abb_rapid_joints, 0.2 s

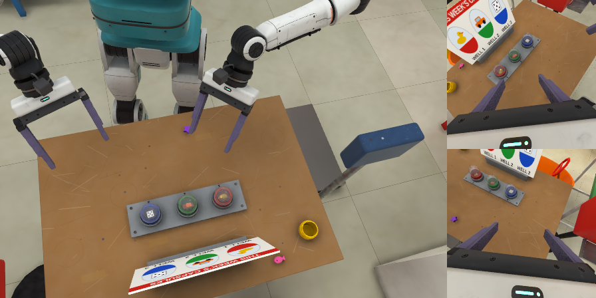R joints 49 35 -44 117 -127 89 21, 506 -93 141, 43 34 -84, 62 -79 0, 128. L joints 96 76 -101 135 -113 58 40, 445 229 144, 50 -24 -83, -43 -90 0, 94. Torso joints 373. Base. Camera 835 212 925, -42 6 -91, -5 99 9
T_ROB_R: MoveAbsJ [49.0,35.1,-44.3,117.4,-126.6,88.7,21.2], vmax, fine, tool0;
T_ROB_R: g_MoveTo 128.0;
T_ROB_L: MoveAbsJ [96.4,75.6,-101.2,134.6,-113.3,58.1,40.0], vmax, fine, tool0;
T_ROB_L: g_MoveTo 93.7;
Set_torso [373.5];
Set_base [0.0,0.0,0.0];

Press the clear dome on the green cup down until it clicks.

T_ROB_R: MoveAbsJ [48.9,35.0,-44.4,117.3,-126.7,88.7,21.2], vmax, fine, tool0;
T_ROB_L: MoveAbsJ [96.1,78.1,-101.1,137.1,-113.1,59.0,39.7], vmax, fine, tool0;
T_ROB_L: g_MoveTo 127.7;
Set_base [0.1,0.0,0.0];
